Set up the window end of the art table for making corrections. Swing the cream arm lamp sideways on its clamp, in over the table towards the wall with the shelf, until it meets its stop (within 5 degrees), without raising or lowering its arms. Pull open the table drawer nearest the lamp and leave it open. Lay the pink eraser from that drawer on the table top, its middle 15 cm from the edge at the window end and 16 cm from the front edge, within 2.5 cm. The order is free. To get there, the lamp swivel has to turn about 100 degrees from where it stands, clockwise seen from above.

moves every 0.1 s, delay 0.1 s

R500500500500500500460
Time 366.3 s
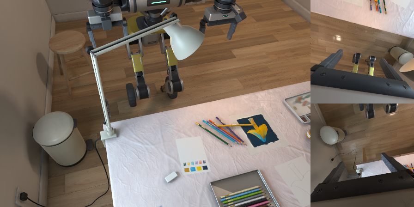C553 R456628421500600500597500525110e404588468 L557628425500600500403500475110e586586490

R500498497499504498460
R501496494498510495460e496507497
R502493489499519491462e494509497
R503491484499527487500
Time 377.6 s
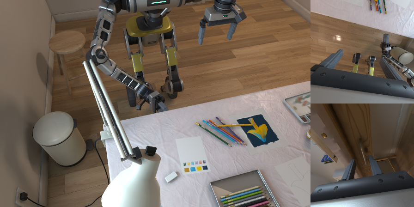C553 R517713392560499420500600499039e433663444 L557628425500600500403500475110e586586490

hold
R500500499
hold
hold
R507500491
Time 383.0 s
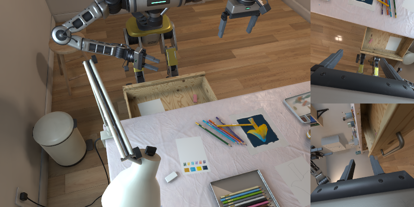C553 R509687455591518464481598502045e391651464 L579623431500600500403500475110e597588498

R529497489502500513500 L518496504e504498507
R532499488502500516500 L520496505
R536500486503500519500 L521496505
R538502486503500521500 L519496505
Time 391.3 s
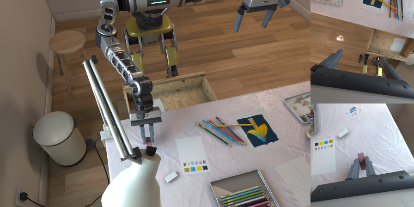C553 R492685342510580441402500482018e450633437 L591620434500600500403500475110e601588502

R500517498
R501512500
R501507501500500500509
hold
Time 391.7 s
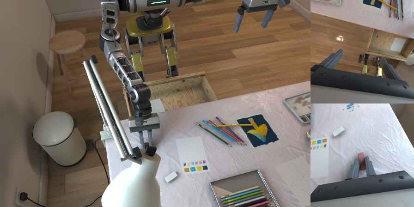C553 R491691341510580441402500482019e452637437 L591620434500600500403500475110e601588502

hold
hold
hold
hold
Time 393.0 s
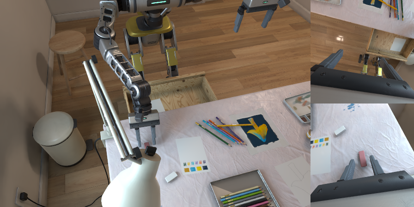C553 R491683347510580440402500482045e442628437 L591620434500600500403500475110e601588502

R494466521e474473506
R494466520e477477507
R495468518e481481507
R496475514
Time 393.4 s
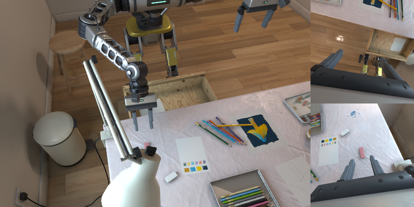C553 R488670355510580440402500482045e431618439 L591620434500600500403500475110e601588502

R498485508
R499493504
hold
R500500500
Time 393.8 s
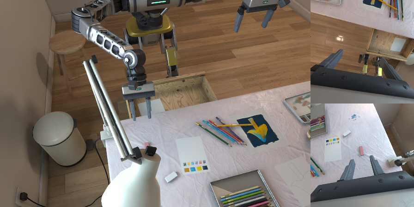C553 R487664358510580441402500482045e429615440 L591620434500600500403500475110e601588502

hold
hold
hold
hold
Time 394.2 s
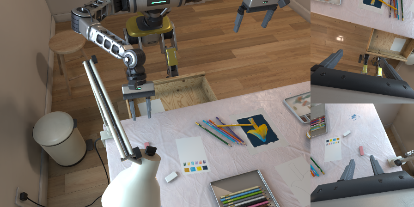C553 R487664358510580441402500482045e429616440 L591620434500600500403500475110e601588502

hold
hold
hold
hold
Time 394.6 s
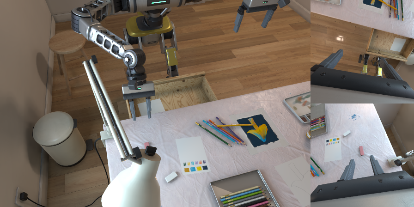C553 R487664358510580441402500482045e429616440 L591620434500600500403500475110e601588502

done
